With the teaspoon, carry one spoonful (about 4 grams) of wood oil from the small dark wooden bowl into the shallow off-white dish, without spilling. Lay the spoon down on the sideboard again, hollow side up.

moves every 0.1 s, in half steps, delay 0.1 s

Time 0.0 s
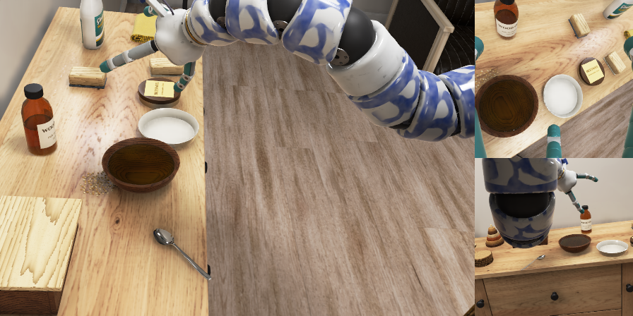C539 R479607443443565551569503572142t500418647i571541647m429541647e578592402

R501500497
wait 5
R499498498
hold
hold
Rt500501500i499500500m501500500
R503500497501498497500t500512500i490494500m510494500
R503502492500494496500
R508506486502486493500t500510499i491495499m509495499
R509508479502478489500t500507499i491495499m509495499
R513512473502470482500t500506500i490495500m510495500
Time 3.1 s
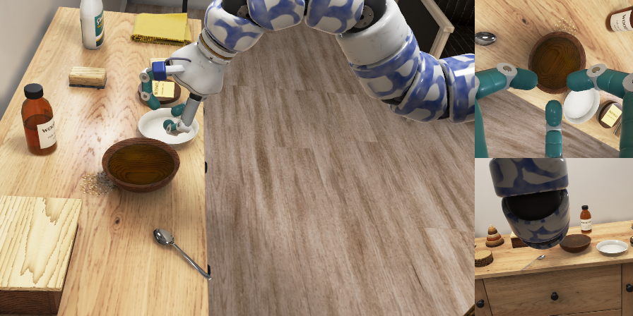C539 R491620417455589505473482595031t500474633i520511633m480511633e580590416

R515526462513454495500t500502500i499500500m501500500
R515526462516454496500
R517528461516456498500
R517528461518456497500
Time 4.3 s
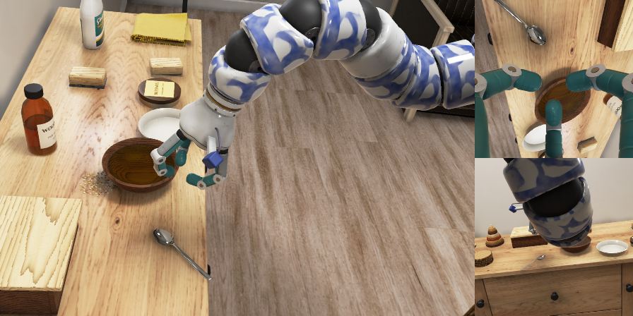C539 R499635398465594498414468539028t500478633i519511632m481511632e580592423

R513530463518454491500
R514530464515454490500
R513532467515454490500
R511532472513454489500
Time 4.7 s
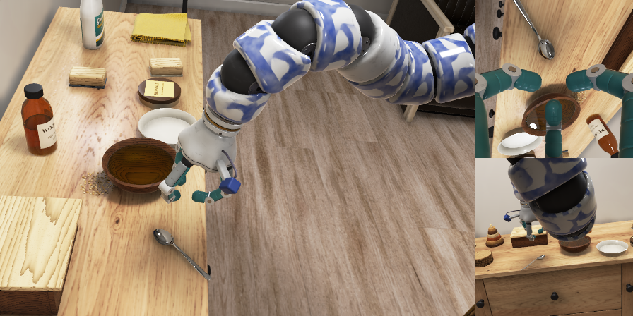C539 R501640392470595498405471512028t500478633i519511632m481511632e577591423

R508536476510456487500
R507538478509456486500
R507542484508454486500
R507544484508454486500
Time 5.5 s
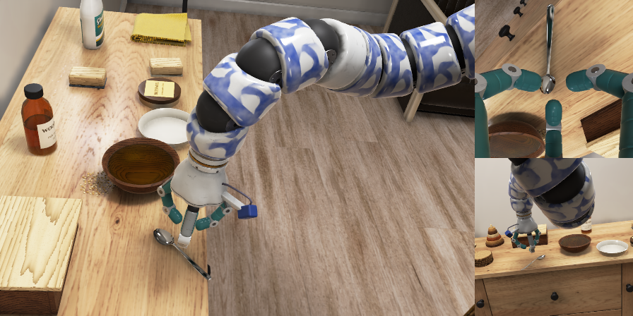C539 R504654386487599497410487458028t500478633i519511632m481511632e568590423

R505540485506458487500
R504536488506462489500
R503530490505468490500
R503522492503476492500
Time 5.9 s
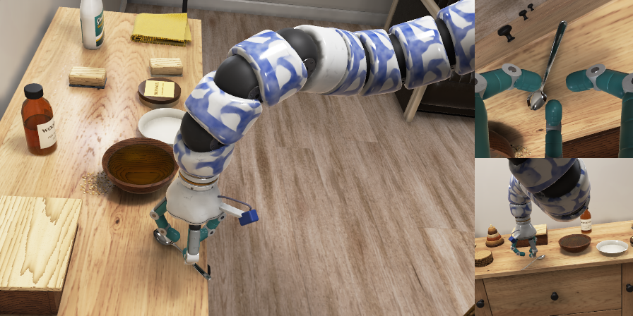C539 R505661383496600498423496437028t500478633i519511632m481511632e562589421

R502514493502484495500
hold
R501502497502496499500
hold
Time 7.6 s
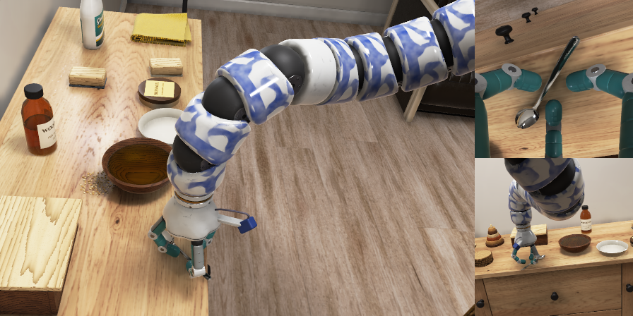C539 R506668383500600500433500426028t500478633i519511632m481511632e561590418

R501512497
R501512497
R501510497
R499508498
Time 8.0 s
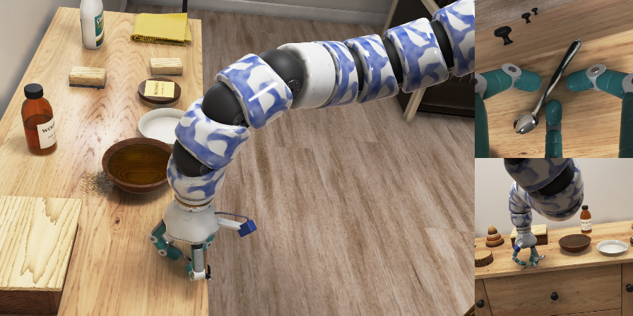C539 R506671383500600500433500426028t500478633i519511632m481511632e561591418

R499508498
R500508500
R502508499
R502500499
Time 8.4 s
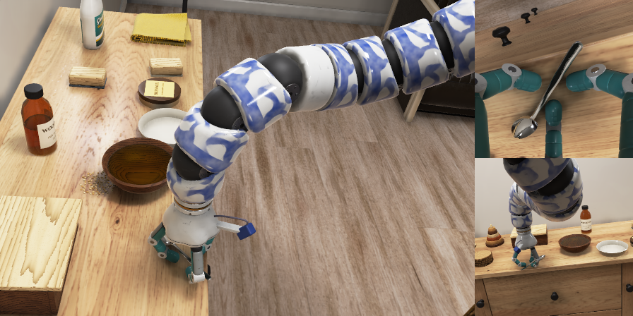C539 R506672383500600500433500425028t500478633i519511632m481511632e561592418

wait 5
Rt500501500i499500500m501500500
Rt500505500i496498500m504498500
hold
Rt500504500i496498500m504498500
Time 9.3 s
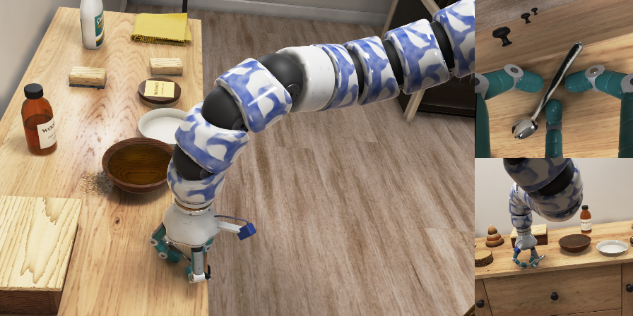C539 R506672383500600500433500426023t500481632i517510632m483510632e561592418

Rt500503500i496498500m504498500
Rt500503500i496498500m504498500
R499502498t500504500i496498500m504498500
Rt500504500i496497500m504498500
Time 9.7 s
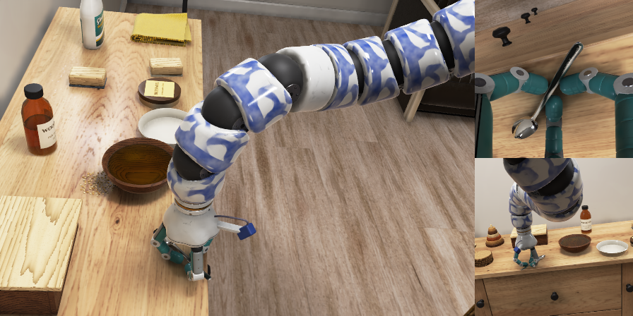C539 R506672383500600500433500426014t500485632i513508632m487508632e561592418

Rt500499500i496497500m504498500
R502500499t500500499i499499499m501499499
Rt500502499i499499498m501498498
Rt500503499
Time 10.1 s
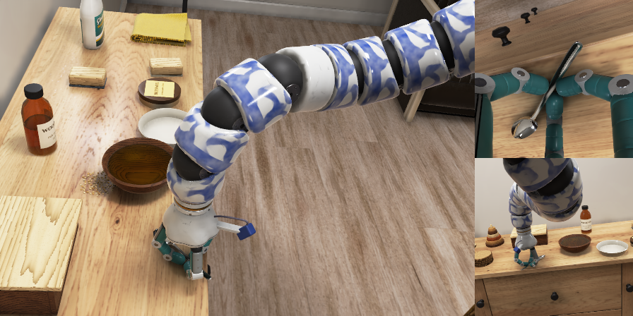C539 R506672383500600500433500425009t500485632i510506632m490506632e561592418

Rt500503499i499499499m501498499
R499502498i499498500
hold
R499500498
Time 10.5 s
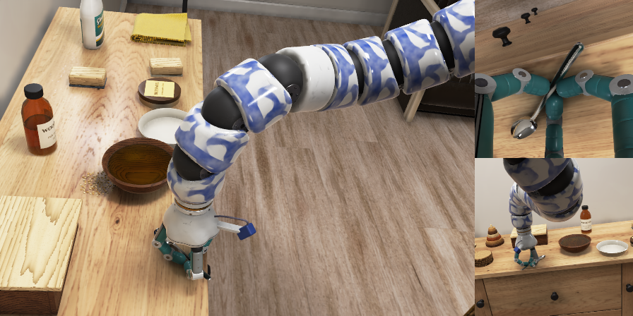C539 R506672383500600500433500426008t500487632i509506631m490506631e561592418

hold
hold
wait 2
R502496499
R502492499
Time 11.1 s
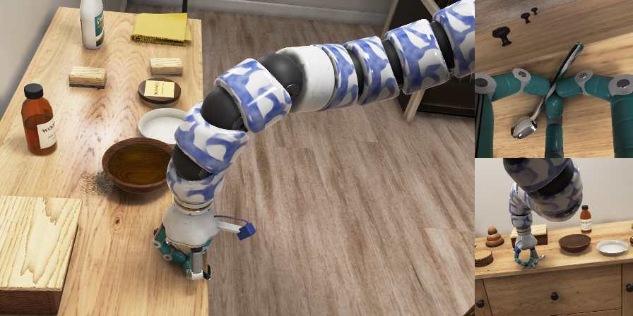C539 R506672383500600500433500426008t500487632i509506632m490506632e561592418

R501486497
R501478497
R501466497
R501454497t500502499i498499498m502499499
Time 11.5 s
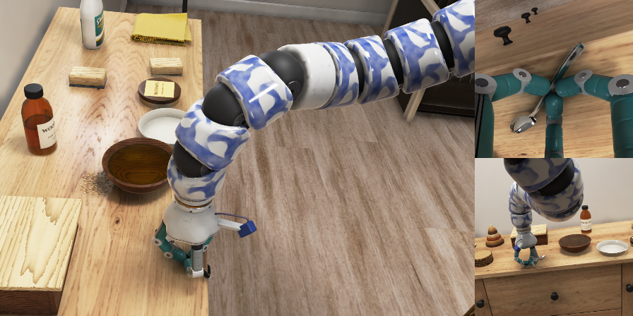C539 R506670383500600500433500426007t500487632i509506632m491506631e561591418

R502452499
R500458500i498499499
R499474498
R499486498
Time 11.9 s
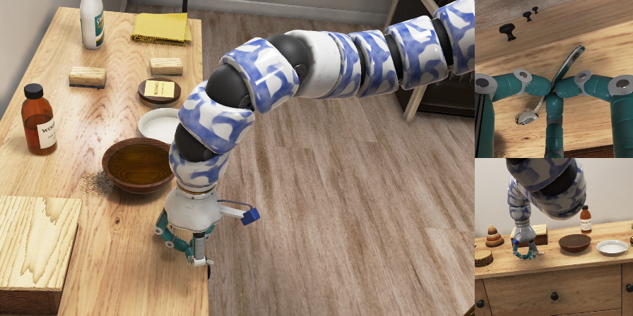C539 R506663383500600500433500426006t500488632i509506631m491506631e561589420

hold
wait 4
R501498497
hold
hold
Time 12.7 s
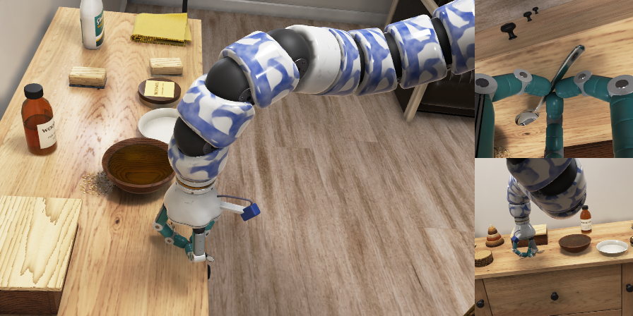C539 R506661383500600500433500426006t500488632i508506631m491506631e560588420

hold
R500494500501502502500
R497490503499506503500
R492480507497512503500
R488472513493520505500
R484460519492528507500e503482540
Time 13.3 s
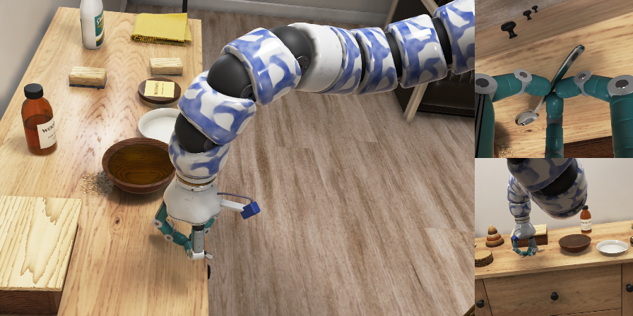C539 R505659384499600499431499428006t500488632i508506631m491506631e561588420

R480452527491534510500e502476551
R477450530489538511500e504476554
R473452534487540511500
R468460538487542510500
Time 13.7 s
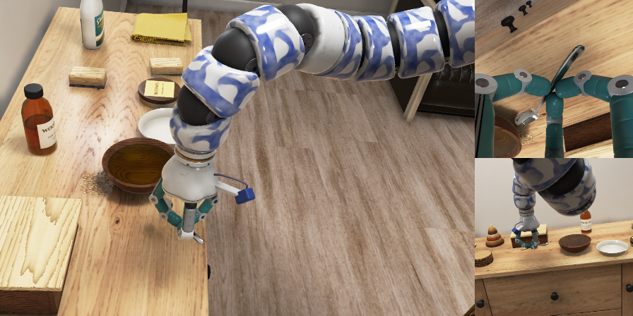C539 R502652388493600495419491441006t500488632i508506631m491506631e561584428

R465468542485542510500
R461480548485542510500
R458488551485540510500
R455492554482540509500
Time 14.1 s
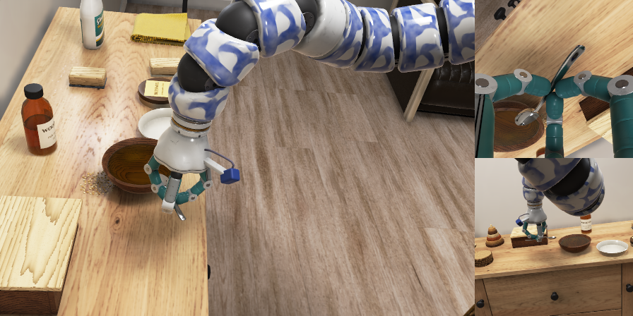C539 R496646394485598489408482464006t500488632i508506631m491506631e563584434

R453494555481540507500
R455496554481540507500
R454496552481540507500
R452496553479540508500
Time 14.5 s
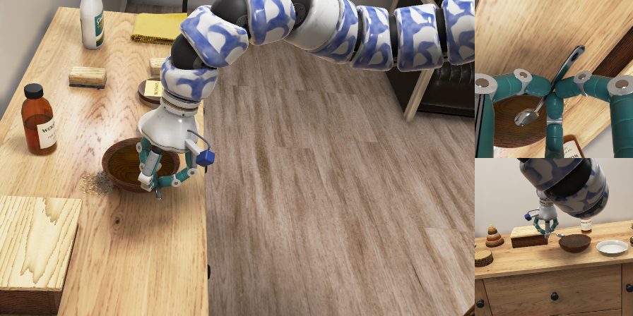C539 R488645404478596483404476488006t500488632i508506631m491506631e564585440

R453496555479540508500e504506533
R455498554479538508500
R455500550481538507500
R461502543482534505500
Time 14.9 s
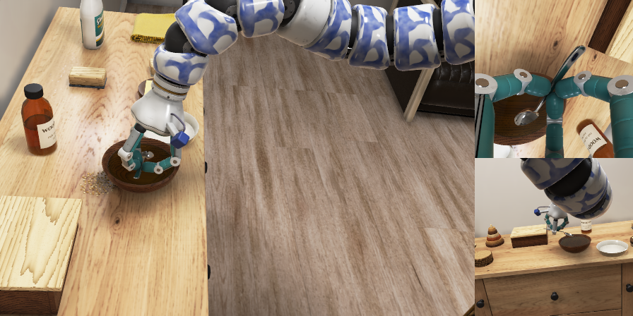C539 R479645413470593478405473514006t500488632i508506631m491506631e564587445

R469504536484528504500
R476502527489520504500
R483500517493514503500
R492500507
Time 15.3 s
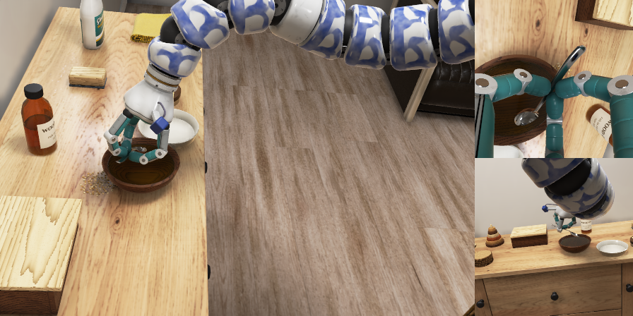C539 R473646420464590475409473533006t500488632i508506631m491506631e564588447

hold
hold
hold
R503504492
R506510487501498502500
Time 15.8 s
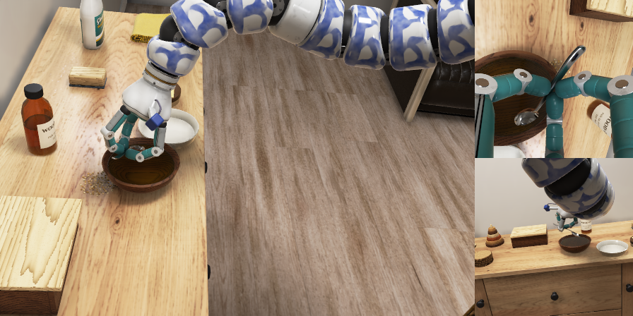C539 R472646421463589474411473536006t500488632i508506631m491506631e564588448

R511518474
R515526466
R514532464502498499500
R512536470
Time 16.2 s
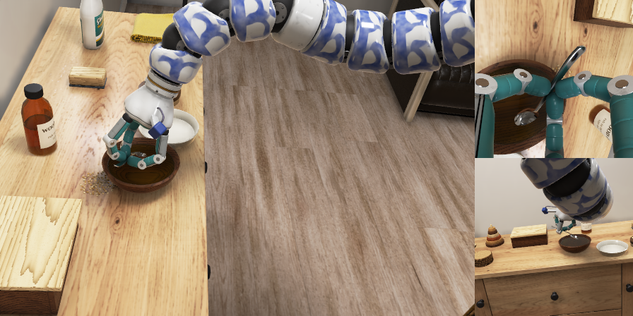C539 R473649418463589474411473535006t500488632i508506631m491506631e565590446

R505538481501498502500
R503536490
R502530495
R503522497
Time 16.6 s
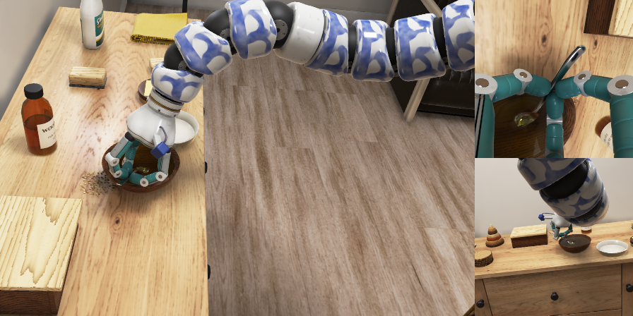C539 R475655414463589474410472534006t500488632i508506631m491506631e567593443

hold
hold
hold
R499498498
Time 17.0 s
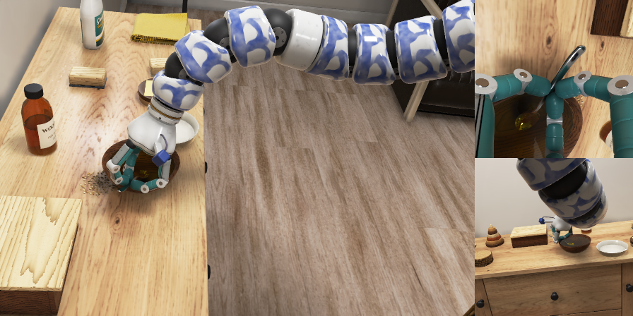C539 R475658414463589474410472534006t500488632i508506631m491506631e567594442

hold
hold
R499498492518500495500
R497498486532500490500e467476464
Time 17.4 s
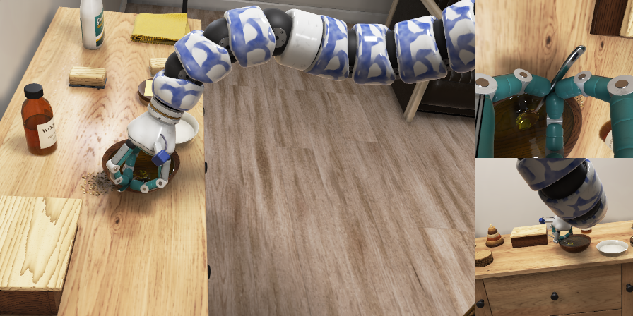C539 R475658414463589474410472534006t500488632i508506631m491506631e567594442

R495498482544500487500
R496500484549500487500
R496498489549500489500
R498496490549500489500
